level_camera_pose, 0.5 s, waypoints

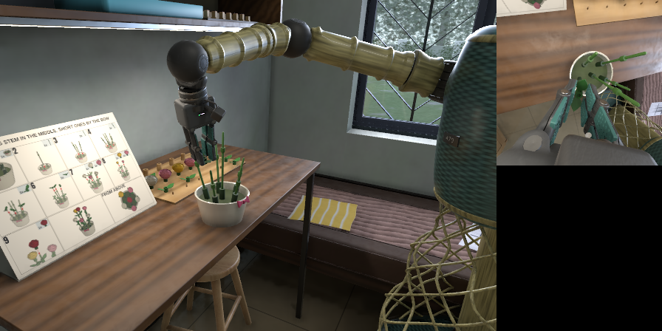R -106 281 856, 9 96 25, 81 -22 55, 20. Camera 493, 1 34 94, 100 -2 0
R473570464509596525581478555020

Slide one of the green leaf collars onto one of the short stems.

R477575462509597525581479554000
